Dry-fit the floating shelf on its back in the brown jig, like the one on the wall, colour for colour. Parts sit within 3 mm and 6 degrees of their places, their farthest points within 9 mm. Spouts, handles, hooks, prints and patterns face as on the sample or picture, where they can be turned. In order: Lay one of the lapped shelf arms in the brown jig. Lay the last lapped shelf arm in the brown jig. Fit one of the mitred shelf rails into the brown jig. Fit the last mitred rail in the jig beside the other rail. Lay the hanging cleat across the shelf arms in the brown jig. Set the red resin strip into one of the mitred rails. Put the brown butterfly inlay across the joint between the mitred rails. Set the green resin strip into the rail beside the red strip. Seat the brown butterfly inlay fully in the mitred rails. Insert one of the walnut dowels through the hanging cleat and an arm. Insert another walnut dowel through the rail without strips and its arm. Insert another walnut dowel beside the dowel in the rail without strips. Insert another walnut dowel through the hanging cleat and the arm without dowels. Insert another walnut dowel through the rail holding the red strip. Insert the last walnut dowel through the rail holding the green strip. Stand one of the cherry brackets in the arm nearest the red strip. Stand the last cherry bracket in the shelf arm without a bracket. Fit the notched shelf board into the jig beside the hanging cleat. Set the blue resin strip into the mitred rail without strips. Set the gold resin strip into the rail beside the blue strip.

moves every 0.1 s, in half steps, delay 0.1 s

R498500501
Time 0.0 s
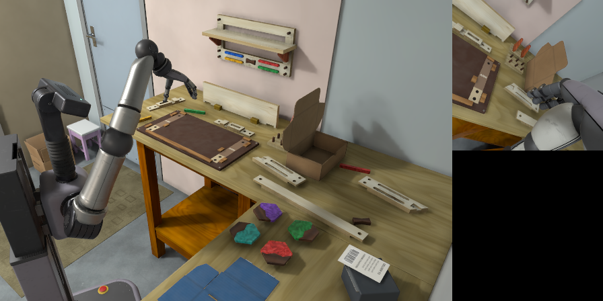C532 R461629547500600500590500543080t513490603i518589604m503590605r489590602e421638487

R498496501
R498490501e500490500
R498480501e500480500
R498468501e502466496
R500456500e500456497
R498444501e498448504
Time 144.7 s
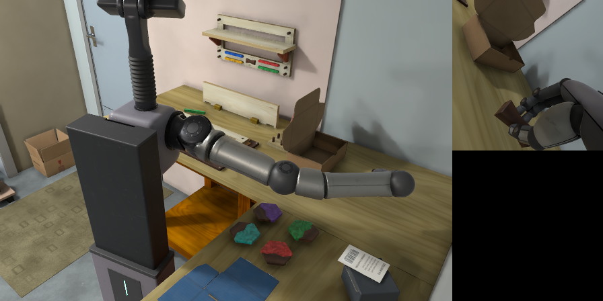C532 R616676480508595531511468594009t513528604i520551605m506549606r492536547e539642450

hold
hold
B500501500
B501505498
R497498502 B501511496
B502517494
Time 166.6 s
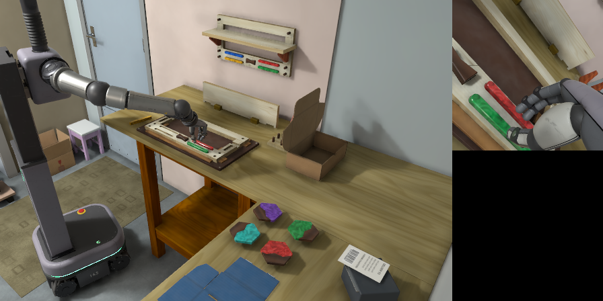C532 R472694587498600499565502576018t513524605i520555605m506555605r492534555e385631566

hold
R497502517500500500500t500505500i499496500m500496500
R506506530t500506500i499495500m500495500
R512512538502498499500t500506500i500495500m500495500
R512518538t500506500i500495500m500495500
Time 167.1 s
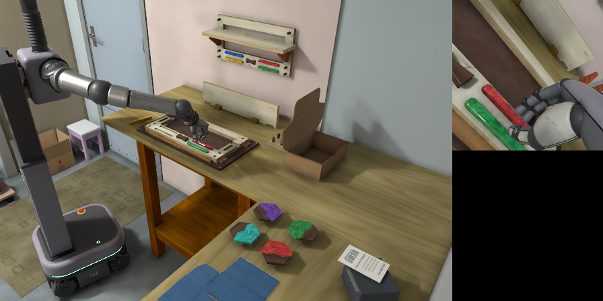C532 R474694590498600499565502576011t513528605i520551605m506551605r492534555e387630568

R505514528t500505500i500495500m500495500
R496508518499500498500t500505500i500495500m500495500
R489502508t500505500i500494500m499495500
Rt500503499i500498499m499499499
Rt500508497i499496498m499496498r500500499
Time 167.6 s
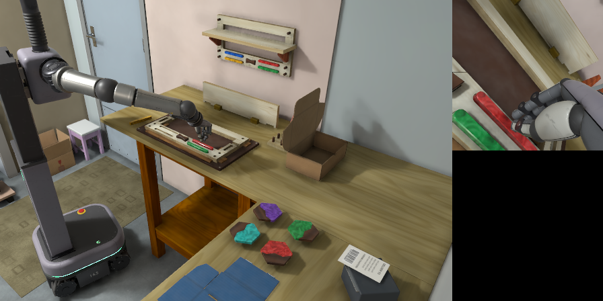C532 R477697594499600500564501577000t513535605i520544606m505544605r492534555e391631573

Rt501513495i498494497m500494497r500500497
Rm500494498
R484506502t500504499i500498500m500498500
R486514500r500500498
R486518500
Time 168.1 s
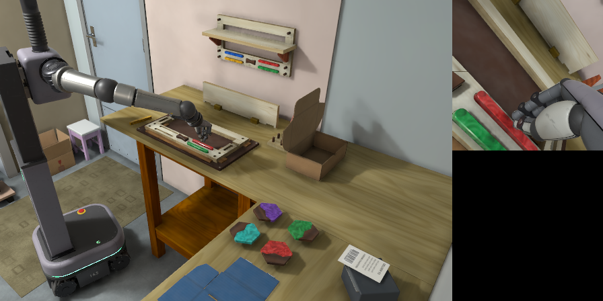C532 R477697593499600500564501577000t513537604i520544605m505543605r492534552e391631573

R485520503500500500500i499497499r500501499
R485520503r500501499
R485522503
R484528502t501507498i499497499m500498499
R484534502m500497499
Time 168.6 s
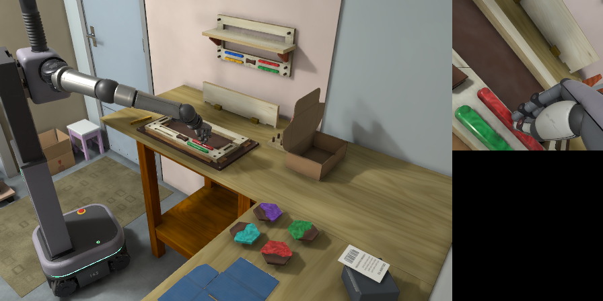C532 R477700593501600501564499577000t512536605i520542605m505542605r492535550e392632575

Rt501508497
R486534500m500498499
hold
hold
hold
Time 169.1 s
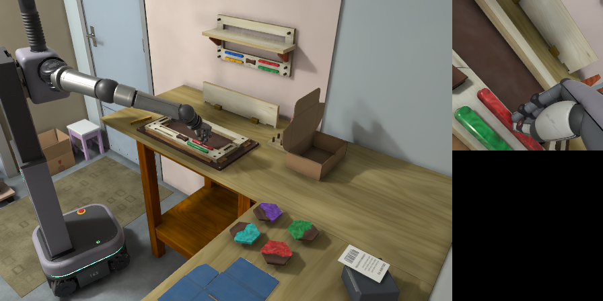C532 R477700594501600502564498577000t512535605i519541605m505541604r492535550e392633575

R486518500
R486502500
R486476500
R482452498
R472450488
R458466476t501509497i499496498m500497498
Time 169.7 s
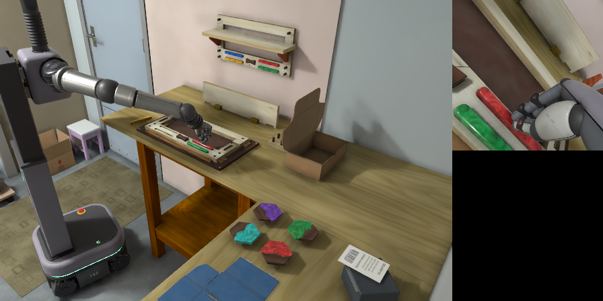C532 R477697593500600500564500577000t512537604i520542605m505542605r492535550e390630572

R454496469t501510496m500496498
R458520471t501511496i499495498r500501499
R467528482t501512496m499495498r500501498
R475526493t501512495i498494498m499495497
R481522501t501509496i498495498m499496498r500501498
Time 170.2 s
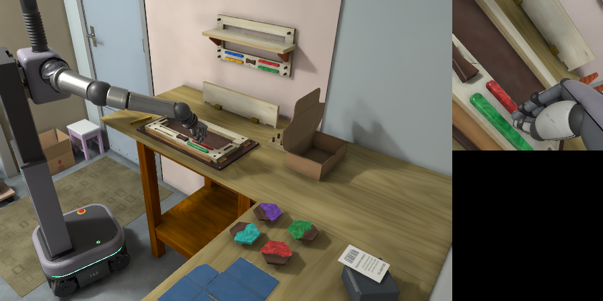C532 R472697587500600500564500577000t513538604i520543605m505542605r492536549e386631566

R483520504t500502499i499498499m500499499
R485522503m500499500r500499500
R485522503m500499500r500499502
R485528503t501507497i499498499m500498499
R487532502t501508498m500497499r500500502
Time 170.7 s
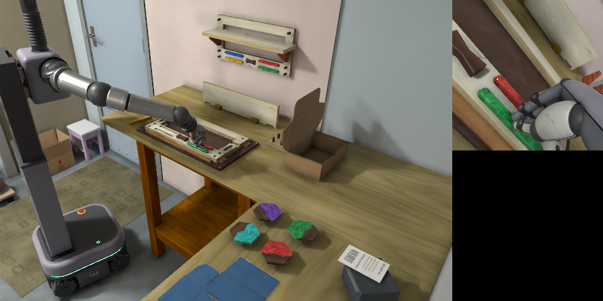C532 R472700587501600501564499577000t512536604i520542605m505542605r492535548e386632567

R486534500m500498499
hold
Ri500498500
hold
hold
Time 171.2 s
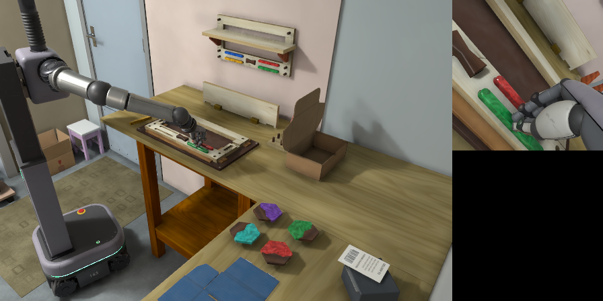C532 R472700588502600501564498577000t512535605i519541605m505541604r492535550e387632568

R486516500
R486496500
R482466503
R477440509
R453438538t501506498r500499501
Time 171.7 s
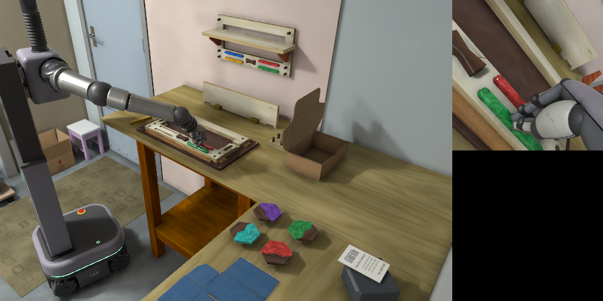C532 R472699587500600500564500577000t513537605i520542605m505542605r492535550e386632567

R427460569t501506498
R407496590t501507497i499497499m500497499
R406522599500500500500t501508497i499496499e462526463
R418530588t501509496m500496498r500500499e475518476
R434528569t501508497e486508488
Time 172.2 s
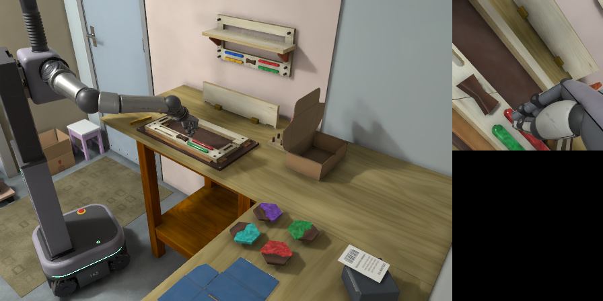C532 R460694600500600500564500577000t513537604i520543606m506542605r492534551e376636557

R454526545t500505499i499497499m499497499r500501499
R473524524t500502499i499499499m499499500
R484524512t500502499r500500502
R489522505t500501499i500499500r500499503
R491522504t501503499r500499503
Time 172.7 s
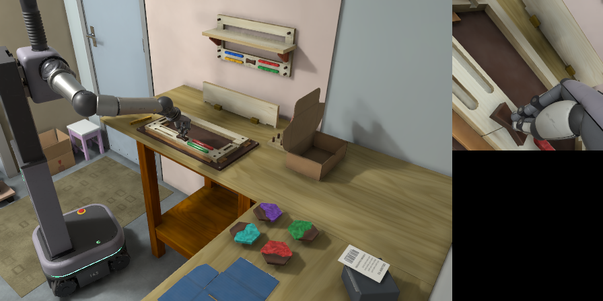C532 R454699607500600500564500577000t512535605i519541605m505542605r492535551e375636556

R491526501t501507498i500499499m500499499
R491530501t501511497i499497499m500497499
R491536501t502512496i498496498m500496498r500500498
Rt502515495i498495498m500495498
Rt502517494m500494497
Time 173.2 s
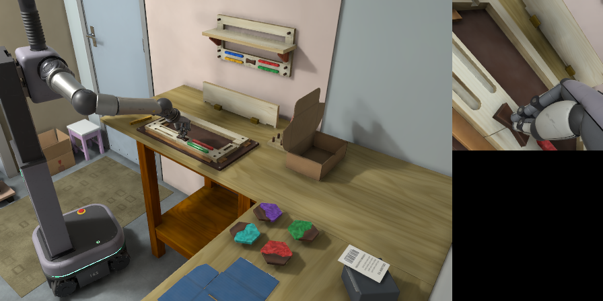C532 R454700608502600501564498577000t511536605i519540605m505541605r492534552e376635557

Rr500500498
Rr500500498
Rr500500498
Rr500500498
R490534500
R492518499t502508497i500502500m499501499r500500501
R492496499499502506500t501491500i502516502m500513501r500500504
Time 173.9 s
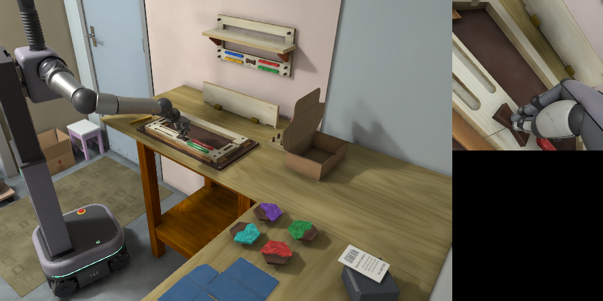C532 R454700608502600500564499577000t512536605i519540605m506541605r492534548e377635557

R496468491500512503500t501480500i501521501m500520501r500499505
R504438478500526500500t501478500i501523501m500516501r500499505
R510424459502546499500i499517499m499513500r500500504
R513430442500564497500t500493499i499507499
R516452430500576497500i500502500
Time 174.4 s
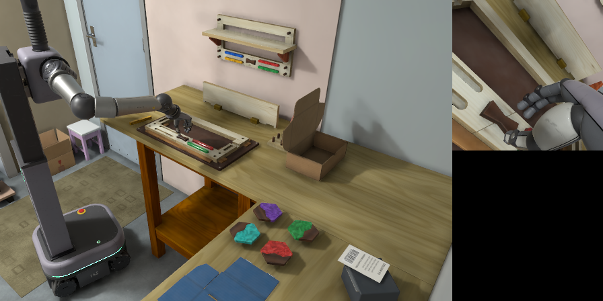C532 R456692603501600500576499565034t513516605i520564605m505562605r492533555e371640553

R523470425500582497500i500499500
R524486424502584496500
R523494425502584496500
R523498425502584496500
R521502426500584497500
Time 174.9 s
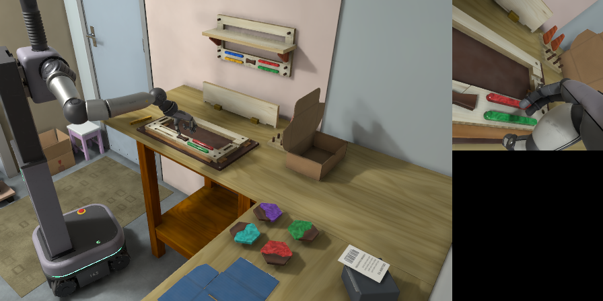C532 R460686589503600500598497521037t513515604i520564605m505564605r492534556e367642551

R523508425499584496500
R524516427498584497500
R522530428498582497500
R520538432498578497500
R516540442498564497500
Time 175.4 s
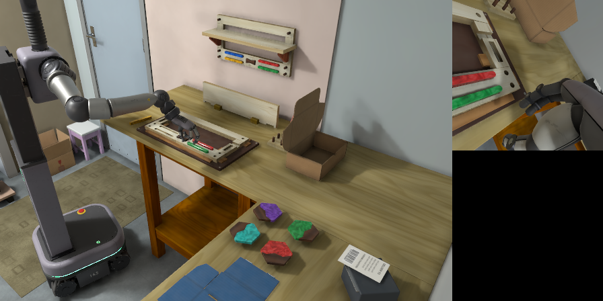C532 R465688573504600498593495464037t513515604i520564605m505564605r492534556e370639553

R509532457498550497500
R504522475499530498500
R497512490
hold
hold
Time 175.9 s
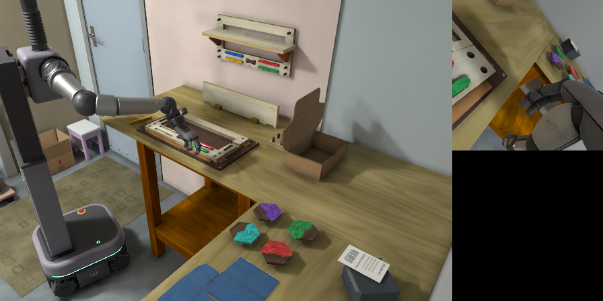C532 R468694564505600496577493436037t513515604i520564605m505564605r492534556e375636556

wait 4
R495504503
hold
hold
R493504505
hold
hold
hold
